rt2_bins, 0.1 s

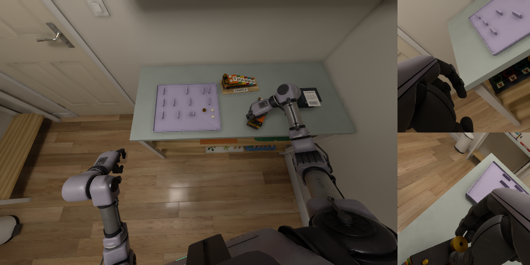R 462 -433 80, 0 0 -100, 12 99 0, 21, tips 15 27 124, 22 63 126, 5 63 125, -11 40 66, -27 38 59. L 410 299 147, 0 0 -100, -99 15 0, 15, tips 15 -25 109, 23 -67 109, 5 -43 74, -11 -40 66, -27 -38 59. Base. Head -17 69. Camera 213 -16 784, 35 -11 -93, -29 -96 0

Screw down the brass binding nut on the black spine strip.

0 128 127 128 128 128 100 219 129 132 127 128 126 127 128 125 127 128 128 127 128 128 128 128 128 128 128 128 128 215 128 128 128 128 128 128 128 128 128 128 128 128 128 128 128 128 128 128 128 128
